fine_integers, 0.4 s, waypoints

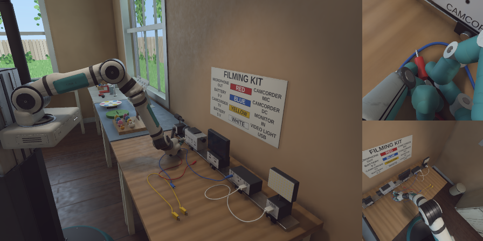R 679 253 16, 35 74 -58, 33 -68 -66, 23, tips 0 23 109, 26 -8 108, 8 8 149, 16 -19 81, -13 -6 149. Base. Camera 625 -966 649, 6 94 -34, 100 -7 -2
67937,25287,1599,-22437,-2003,-5954,2312,0,2348,10902,2608,-816,10805,770,762,14918,1574,-1861,8121,-1264,-570,14932,0,0,0

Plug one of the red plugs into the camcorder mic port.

67958,25323,1557,-22441,-2006,-5957,2573,0,2804,10037,2616,-819,10797,477,1199,14704,1261,-1724,9298,-875,-129,14729,18,8,2
